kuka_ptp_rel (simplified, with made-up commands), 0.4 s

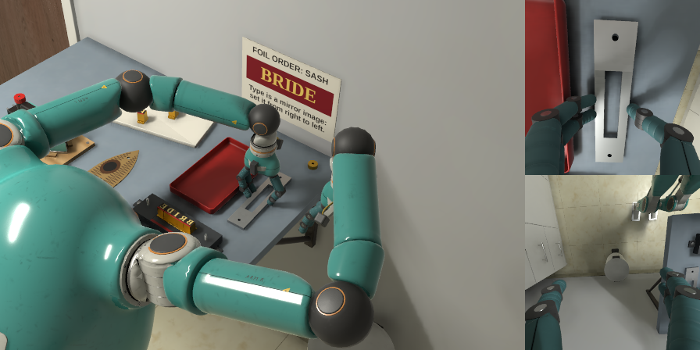R joints 101 113 -60 119 116 -100 -55, 351 -396 220, 0 0 -100, 0 100 0, 126, tips 0 -75 146, 12 74 147, -12 74 147. L joints 110 18 -81 63 -87 83 -19, 522 -87 16, -1 -1 -100, 5 -100 0, 41, tips 0 28 144, 12 -30 146, -12 -30 146. Torso joints 431. Base. Camera -447 -784 1207, 59 42 -68, 60 -80 3

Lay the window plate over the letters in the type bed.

R: PTP_REL {A1 0.02, A2 -0.05, A3 0.01, A4 -0.05, A5 -0.01, A6 -0.04, A7 0.01}
L: PTP_REL {A1 0.30, A2 0.26, A3 0.19, A4 0.24, A5 0.21, A6 0.32, A7 0.05}
L: GRIP(15.1)
L: SET_thumb({thumb_x 0.0, thumb_y 1.2, thumb_z 1.2})
L: SET_index({index_x 0.0, index_y -0.1, index_z 0.7})
L: SET_middle({middle_x 0.0, middle_y -1.1, middle_z 1.5})
